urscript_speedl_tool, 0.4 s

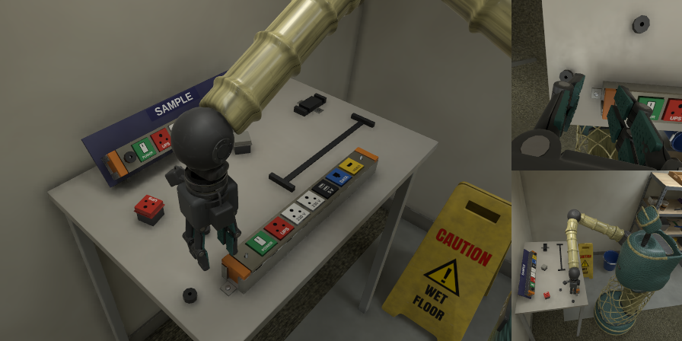R -64 574 464, 1 100 0, 81 -1 58, 44. Base. Camera 1523, 1 65 76, 100 -2 0

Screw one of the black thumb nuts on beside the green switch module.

speedl(in_tool([-0.006, -0.116, 0.057, -0.01, 0.01, -0.62]), a=5)
rq_move(155)
set_base([0.000, 0.000, 0.000])
